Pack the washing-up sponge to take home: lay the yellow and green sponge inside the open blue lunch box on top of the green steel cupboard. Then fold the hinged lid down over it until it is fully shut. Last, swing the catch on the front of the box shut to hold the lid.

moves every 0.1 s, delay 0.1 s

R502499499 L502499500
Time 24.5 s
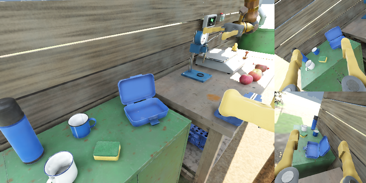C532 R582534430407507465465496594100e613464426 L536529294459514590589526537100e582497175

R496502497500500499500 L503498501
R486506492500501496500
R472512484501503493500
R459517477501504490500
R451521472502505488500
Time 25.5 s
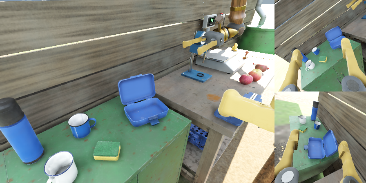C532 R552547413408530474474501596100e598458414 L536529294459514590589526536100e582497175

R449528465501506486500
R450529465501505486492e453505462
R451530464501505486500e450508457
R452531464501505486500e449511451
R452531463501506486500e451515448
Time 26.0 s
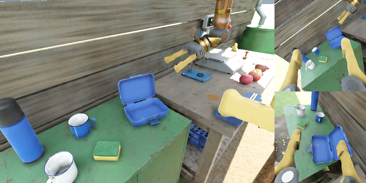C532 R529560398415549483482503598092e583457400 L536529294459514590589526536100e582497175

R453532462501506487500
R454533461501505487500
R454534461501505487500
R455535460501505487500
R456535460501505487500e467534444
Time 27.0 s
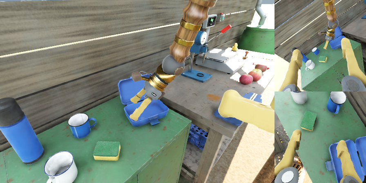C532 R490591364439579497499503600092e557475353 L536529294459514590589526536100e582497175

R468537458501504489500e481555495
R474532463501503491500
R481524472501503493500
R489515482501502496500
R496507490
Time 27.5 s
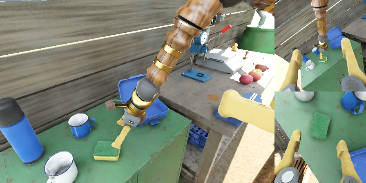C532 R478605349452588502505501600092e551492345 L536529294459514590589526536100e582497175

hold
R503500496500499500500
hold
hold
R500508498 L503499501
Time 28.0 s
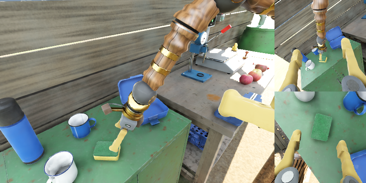C532 R476606348453588503506500600092e551494346 L536529294459514590589526536100e582497175

R495518498
R488530499
R483538500
R482540500
R484537501
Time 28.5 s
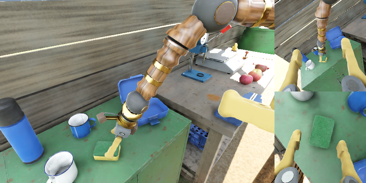C532 R470617348453588502505500600092e548505350 L536529294459514590589526536100e582497175

R489529501
R494520502
R500510501
hold
hold
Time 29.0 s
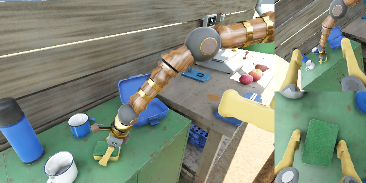C532 R464629350454589503506500600092e548526358 L536529294459514590589526536100e582497175

R508495495500499501460
R509495494500499501460
R509495495500500501462
hold
R508496495
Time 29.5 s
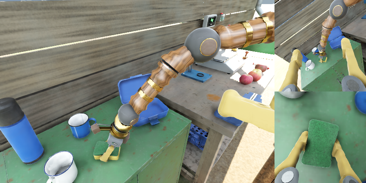C532 R464629350453588503506500600052e548527358 L536529294459514590589526536100e582497175

R508496495500499501500
hold
hold
hold
hold
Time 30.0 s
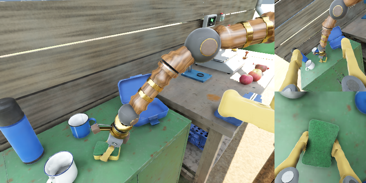C532 R464629350453588503506500600052e548527358 L536529294459514590589526536100e582497175

hold
R509495495
R510495495
hold
hold
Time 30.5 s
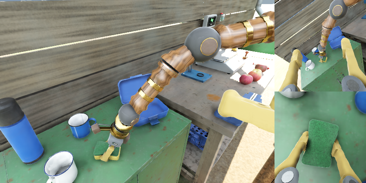C532 R464629350453588502506500600052e548526358 L536529294459514590589526536100e582497175

hold
R507485495
R508473496
R510459501500498501500
R516453507500497501500
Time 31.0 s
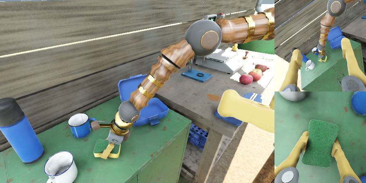C532 R464624350453588503506500600052e548522357 L536529294459514590589526536100e582497175

R525457519500495501500
R533467530500494500500
R539482538500492500500
R541493542500492500500
R543501544500492500500
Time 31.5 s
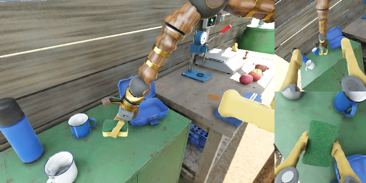C532 R474609363452588499499500600052e548498362 L536529294459514590590526536100e582497175

R544504544500492499500
R544505544500491499500
R544505544500491499500
R544504544499492500500
R544504544499492500500
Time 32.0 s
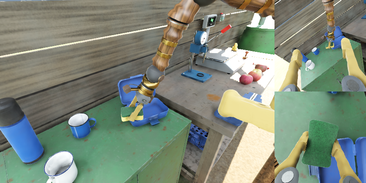C532 R490610385452588494487499599052e551492376 L536529294459514590590526536100e582497175

R543504542499492500500e522509566
R541504539499493499500e524511563
R534503531499494499500
R526502522
R517501510500497500500
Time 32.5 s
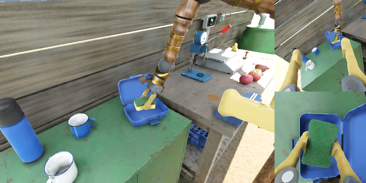C532 R504611404453588489478500597052e558491398 L536529294459514590590526536100e582497175

hold
hold
hold
hold
hold
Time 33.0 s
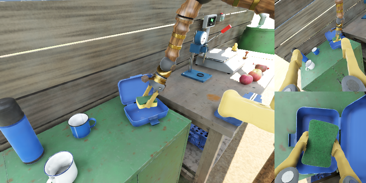C532 R506611407453588489476500597052e561491403 L536529294459514590589526536100e582497175

hold
hold
hold
R505510495
R505521495
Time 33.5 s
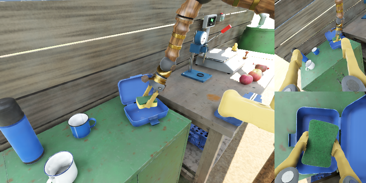C532 R506611407453588489476500597052e561491403 L536529294459514590589526536100e582497175

R504532496499500499500
R504537497
R505533497
R506526496500500500529
R506515495
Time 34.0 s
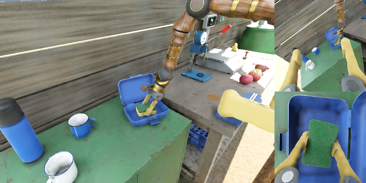C532 R505625407454588488476501597052e559503403 L536529294459514590589526536100e582497175

hold
hold
R505499496
hold
hold
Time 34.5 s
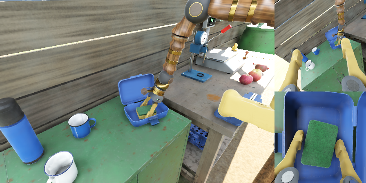C532 R505628407454588489476500597081e558507403 L536529294459514590589526536100e582497175

hold
R506487495e499497497
R506474495
R507457495504499498500
R509447495508498495500
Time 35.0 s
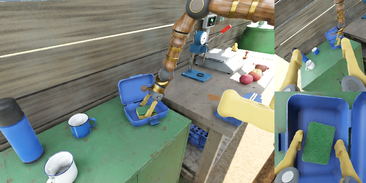C532 R505623408454588489477500597081e558503403 L536529294459514590590526536100e582497175

R509442496513497491500e513454500
R506440500517496489500e524460516
R502440507520496489500e529471526
R500444512522496489489
R497453521522496489500
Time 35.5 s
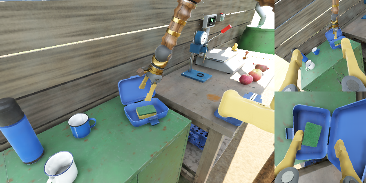C532 R505597410465593508472482594081e564480400 L536529294459514590590526536100e582497175

R492462530520497489500
R488473537518497489500
R487483541516498490500
R489491538514498492500
R491495531511498495500
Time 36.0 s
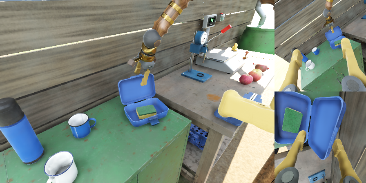C532 R499584425479592532463462585070e569477405 L536529294459514590589526536100e582497175

R495498519
hold
hold
hold
R503498499
hold
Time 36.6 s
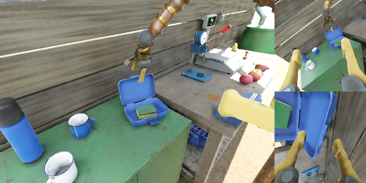C532 R497584431481590538461457582070e567481405 L536529294459514590589526536100e582497175

R501503501
R498511505
R496521509501500500480
R495528513
R496529513500500499500
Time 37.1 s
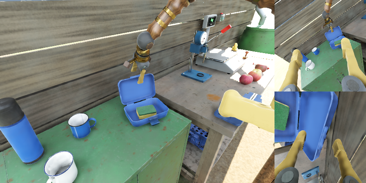C532 R495587432481590538461457581069e566484406 L536529294459514590589526536100e582497175

R497525511500500500500
R500517508
hold
hold
hold
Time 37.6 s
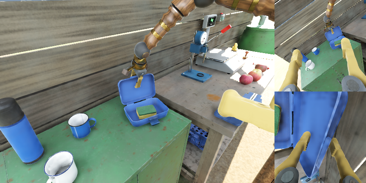C532 R493597437482591538461458582050e563494407 L536529294459514590589526536100e582497175

R503498499501499500470
hold
hold
hold
hold
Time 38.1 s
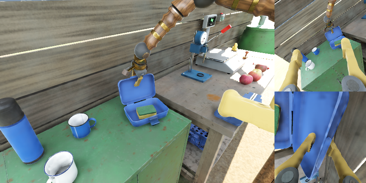C532 R493598437482591538460458581021e563495407 L536529294459514590589526536100e582497175

hold
R503498497503500502500
R504496494506500503500
R506495490511500505500
R508494486515500507500e473499452
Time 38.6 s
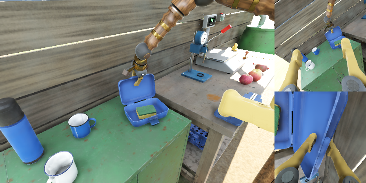C532 R493597436480589541461454580021e562493405 L536529294459514590589526536100e582497175

R510494483518500508500e469500438
R512494481520500508500e470507433
R514494478520500508500e475513437
R516495474518500508500e481516444
R518495470513500507530e487514454
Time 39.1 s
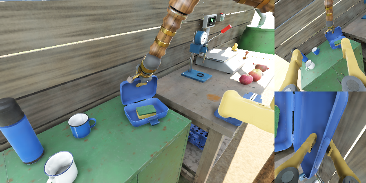C532 R497594429471573562468431565020e553487380 L536529294459514590589526536100e582497175

R520494467508500504500e493508466
R519494468503500501500
R517495473
R513496481499500499500
R509498490
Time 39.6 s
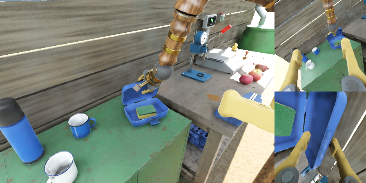C532 R503592416468566568471425559050e552485365 L536529294459514590590526536100e582497175

hold
hold
hold
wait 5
R507507494498500500520
R510515487497500499500
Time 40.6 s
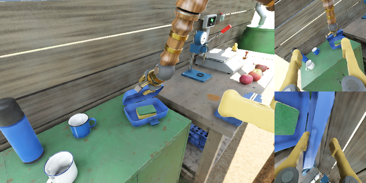C532 R504592414468567567471425560050e552484364 L536529294459514590589526536100e582497175

R513525480496500498500
R514531478
R513535481498500499500
R511535483e489542492
R511528484
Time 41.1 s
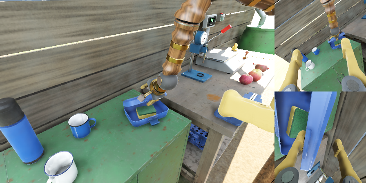C532 R507602407469570564469429563070e550490362 L536529294459514590589526536100e582497175

R512519481
R513510479
R514506479500500500516
R514506479499500500500
R513509480497500499518
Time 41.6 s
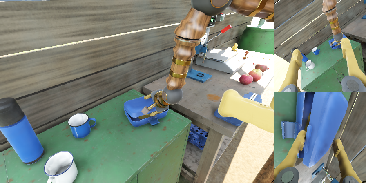C532 R511611399469570564469429563071e549497357 L536529294459514590589526536100e582497175

R511514483493500497500
R509519489489500495500
R507520496489500495500
R505519500491500496500
R503513502
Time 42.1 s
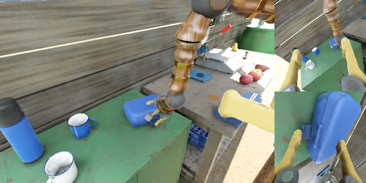C532 R515617392473578556466438570089e548499358 L536529294459514590589526536100e582497175

hold
hold
hold
hold
R503506502505500501500
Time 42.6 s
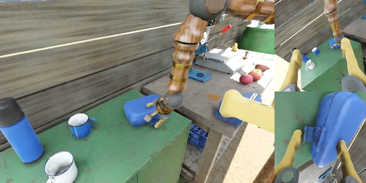C532 R514620393474580554465440572089e548500361 L536529294459514590589526536100e582497175

R501508504510500504500
R500508505512500505500
R501507505509500504496
R501505504505500502500
R502503503502500501492
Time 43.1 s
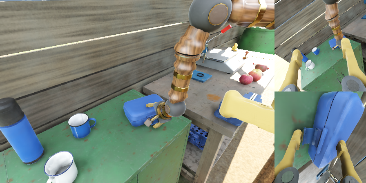C532 R513621394470571564470429564089e547507355 L536529294459514590589526536100e582497175

R503501502497500498500
R504499501493500496490
R505497501489500495490
R506498500487500494490
R506498501488500494500
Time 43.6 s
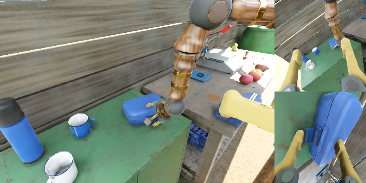C532 R513620394471573562469432566079e548504356 L536529294459514590589526536100e582497175

R506500501490500495507
R506504500
R505506500499500499514
R505507499505500502500
R504507500510500505494e497528480
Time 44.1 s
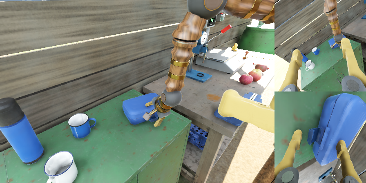C532 R514619393475581553465442573091e548499362 L536529294459514590589526536100e582497175

R503507501512500506500
R502506501511499505489
R502504503508500503500
R503504502503500501492
R504501502496500498500
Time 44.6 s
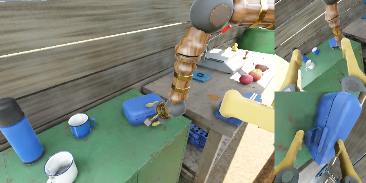C532 R513620394468569565470427562079e548507353 L536529294459514590589526536100e582497175

R505500500491500495493
R506500500488500494500
R506502499487500493492
R506501500486500493500
R507503499484500492490
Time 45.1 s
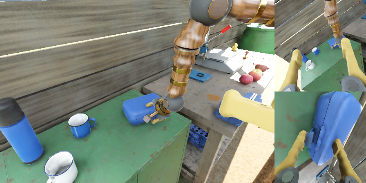C532 R513618395471575560468434567063e548502358 L536529294459514590589526536100e582497175

R507503500485500492500
R507505499486500493490
R506505500490500495483
R506507500
R506506500
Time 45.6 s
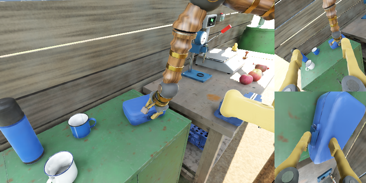C532 R512615396478585547462448576046e549495366 L536529294459514590589526536100e582497175

R506505501494503499500
R507504501
R507503501496505500500
hold
hold
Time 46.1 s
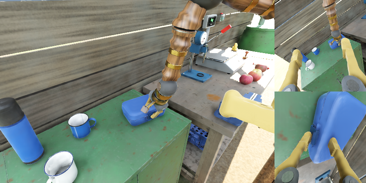C532 R512615396478586545458450576045e549494367 L536529294459514590589526536100e582497175

hold
hold
R510493498499501501540
R512482493500499502540
R514465487500498502540
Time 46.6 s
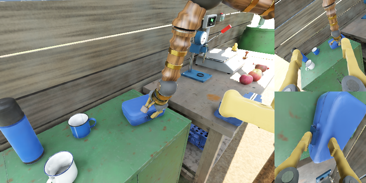C532 R512615396478586545459450576046e549493367 L536529294459514590589526536100e582497175

R516452481498498500539
R516445479497499498500
R515446480496500498500
R513456483497500498500
R511467487e511481504
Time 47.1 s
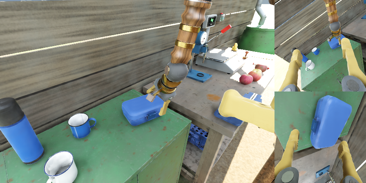C532 R517596388477588542458452577100e557474364 L536529294459514590590526536100e582497175

R508481492499500499500e503494505
hold
hold
hold
hold
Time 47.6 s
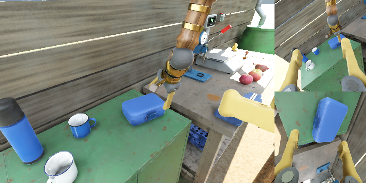C532 R519587385479589540457454578100e562466363 L536529294459514590589526536100e582497175

hold
hold
hold
hold
hold
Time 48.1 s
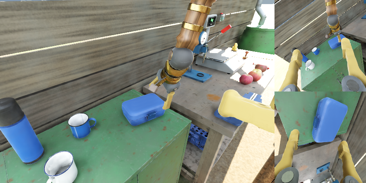C532 R519587385479589540457454578100e562466363 L536529294459514590589526536100e582497175

hold
hold
hold
hold
hold
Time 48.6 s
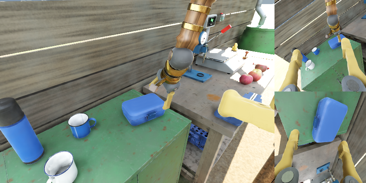C532 R519587385479589540457454578100e562466363 L536529294459514590589526536100e582497175

done
